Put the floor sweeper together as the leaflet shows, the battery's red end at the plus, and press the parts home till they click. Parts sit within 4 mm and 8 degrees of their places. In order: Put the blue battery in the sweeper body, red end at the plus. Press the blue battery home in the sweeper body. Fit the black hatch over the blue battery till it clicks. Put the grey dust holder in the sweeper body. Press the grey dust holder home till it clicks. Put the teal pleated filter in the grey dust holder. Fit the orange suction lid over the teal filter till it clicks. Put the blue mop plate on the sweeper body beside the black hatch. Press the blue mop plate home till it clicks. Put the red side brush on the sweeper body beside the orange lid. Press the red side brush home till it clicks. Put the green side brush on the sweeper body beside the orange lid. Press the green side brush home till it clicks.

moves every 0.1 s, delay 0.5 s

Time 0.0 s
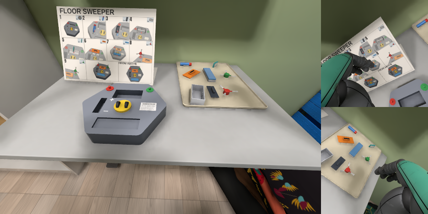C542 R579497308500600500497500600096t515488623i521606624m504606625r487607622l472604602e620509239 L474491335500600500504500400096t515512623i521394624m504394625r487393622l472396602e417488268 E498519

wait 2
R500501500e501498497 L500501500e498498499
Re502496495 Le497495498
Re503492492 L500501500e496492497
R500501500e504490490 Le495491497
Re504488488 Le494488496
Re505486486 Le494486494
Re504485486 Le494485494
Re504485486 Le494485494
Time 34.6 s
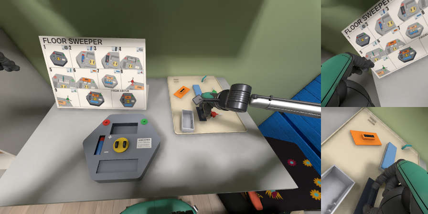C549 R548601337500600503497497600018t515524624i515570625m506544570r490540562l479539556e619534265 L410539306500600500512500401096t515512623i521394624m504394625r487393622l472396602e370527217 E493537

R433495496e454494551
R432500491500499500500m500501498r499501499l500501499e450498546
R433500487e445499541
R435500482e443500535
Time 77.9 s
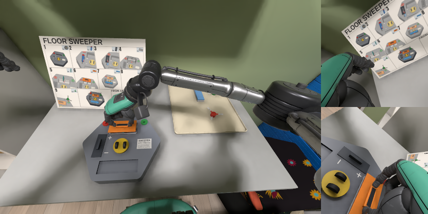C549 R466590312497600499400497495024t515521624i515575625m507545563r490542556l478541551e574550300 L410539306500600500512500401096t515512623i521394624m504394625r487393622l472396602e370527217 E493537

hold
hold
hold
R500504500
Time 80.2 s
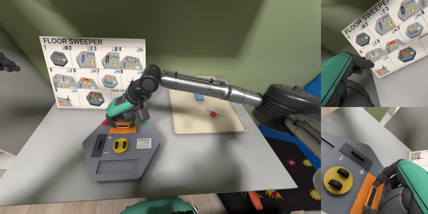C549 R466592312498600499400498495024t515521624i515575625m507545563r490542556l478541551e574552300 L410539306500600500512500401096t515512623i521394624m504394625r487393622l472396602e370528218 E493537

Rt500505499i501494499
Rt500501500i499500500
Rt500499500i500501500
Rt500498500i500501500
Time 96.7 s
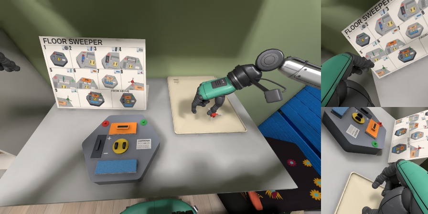C549 R542582323497600500402497521023t515521624i515573625m507544575r490540566l479539559e622535257 L410540306500600500512500401096t515512623i521394624m504394625r487393622l472396602e370528217 E493537

R518531511
R505524503
R500512500
hold
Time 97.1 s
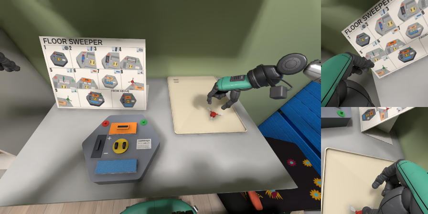C549 R558584333497600501415497552023t515521624i515573625m507544575r490540566l479539559e624533251 L410540306500600500512500401096t515512623i521394624m504394625r487393622l472396602e370528217 E493537

hold
hold
R495510501
R491520502
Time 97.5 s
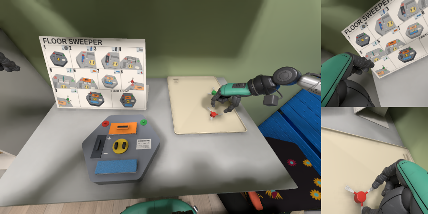C549 R564595337497600501418497557023t515521624i515573625m507544575r490540566l479539559e624534250 L410540306500600500512500401096t515512623i521394624m504394625r487393622l472396602e370527217 E493537

R492524502500499500500
R497520501
R500512500
hold
hold
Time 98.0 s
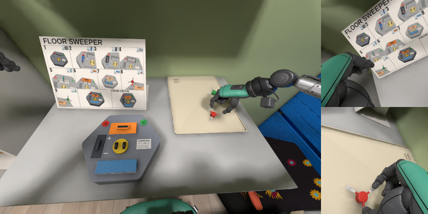C549 R563598337497600502418497557023t515521624i515573625m507544575r490540566l479539559e624534251 L410540306500600500512500401096t515512623i521394624m504394625r487393622l472396602e370528217 E493537

hold
R500500500t500503500i500498500
Rt500506500i500495500
hold
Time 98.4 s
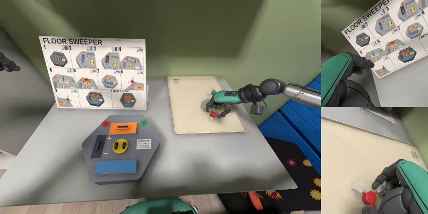C549 R562604337497600502417497556023t515521624i515573625m507544575r490540566l479539559e623537253 L410540306500600500512500401096t515512623i521394624m504394625r487393622l472396602e370527217 E493537

Rt500505500i500495500
Rt500504500i500495500
Rt500504500i500495500
Rt500504500i500495500
Rt499500500i500499500
Rt500504499i500495499m500500499
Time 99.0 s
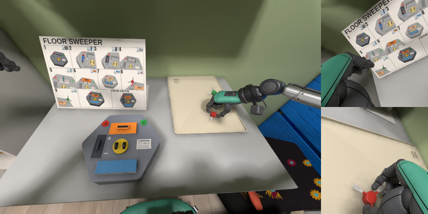C549 R562605337497600502417497556016t515525624i515570625m507544575r490540566l479539559e623537253 L410540306500600500512500401096t515512623i521394624m504394625r487393622l472396602e370528217 E493537

Rt500509497i501491497m500500497r500500497l500501498
R500498500t501512497i501489497l501500497
R500489500t501511497m500500497r500500497l501501497
R499476500t502512497i502489497m500500497r500500497l501501498
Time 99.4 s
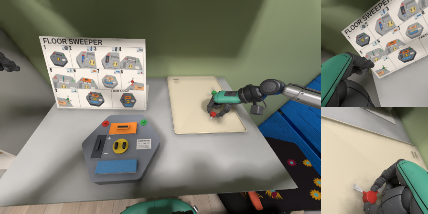C549 R562605337497600502417497556010t515529625i515565626m507544575r490540566l479539559e623537253 L410540306500600500512500401096t515512623i521394624m504394625r487393622l472396602e370528217 E493537

R494462499500501500500t501512497m500500497r500500497l501501498
R486454497500502500500m500500497l500500498
R470457494500503500500m500500497r500500497l500500498
R454467492500505500500
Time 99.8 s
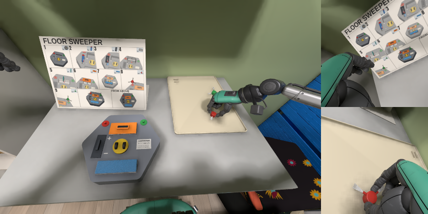C549 R562604337497600502417497556009t515530624i515564625m507544572r490540563l479539557e623537253 L410540306500600500512500401096t515512623i521394624m504394625r487393622l472396602e370527217 E493537

R443482490500506500500m500500497r500501497l500501498e492504523
R439493490500507500500
R438499489500507500500m500500497l500501498
R437501488500507501500r500501499
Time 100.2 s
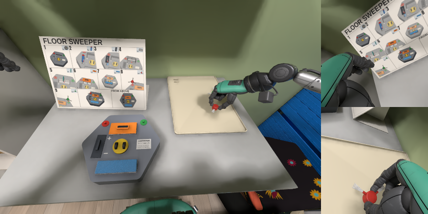C549 R558589337497600502418497558009t515530624i516564625m507544568r490540560l479540554e624534252 L410540306500600500512500401096t515512623i521394624m504394625r487393622l472396602e370527217 E493537

R437500489500508501500
R437500489500508501500m500501499r499501499e465512545
R437500489500508500500
R438499489501508500500
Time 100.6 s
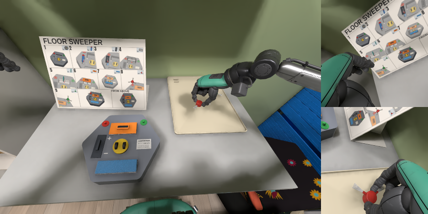C549 R532582332498600502424497565009t515530624i516564625m507544565r490541557l478541552e619537264 L410540306500600500512500401096t515512623i521394624m504394625r487393622l472396602e370528217 E493537

R438499489501508500500
R438499489501508501500
R437500488500507501500e439505531
R437500488500507501500e436502526
